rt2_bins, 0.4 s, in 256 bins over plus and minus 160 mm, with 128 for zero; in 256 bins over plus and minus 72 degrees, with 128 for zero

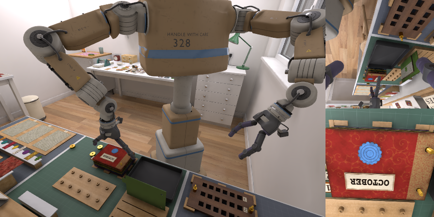R 192 -397 64, 0 0 -100, 63 77 0, 126, tips 0 -101 127, 0 102 129. L 413 35 196, -21 -53 -82, 93 -37 0, 95, tips 0 56 146, 0 -55 147. Base. Camera 735 -343 560, -84 26 -48, 29 96 1

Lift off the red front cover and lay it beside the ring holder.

0 128 127 111 128 127 127 0 128 128 128 128 128 128 128 128 128 128 128 128 63 128 128 128 128 128 128 128 128 128
